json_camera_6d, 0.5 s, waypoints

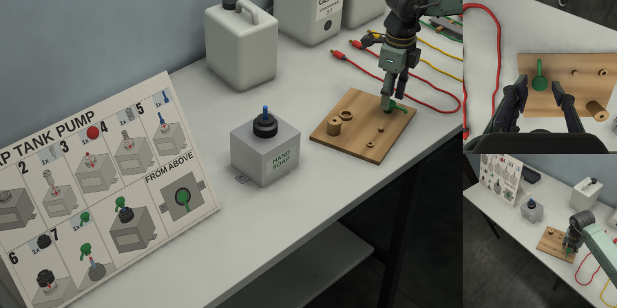R 365 -133 1571, 1 75 66, -55 56 -63, 45. Camera 1001, -2 -75 -66
{"arm": {"position": [0.365, -0.133, 1.571], "rotation": [0.837, 0.351, -0.419, -0.546, 0.557, -0.625], "gripper": 0.045}}

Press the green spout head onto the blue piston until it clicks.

{"arm": {"position": [0.367, -0.122, 1.580], "rotation": [0.837, 0.352, -0.420, -0.547, 0.557, -0.625], "gripper": 0.045}}
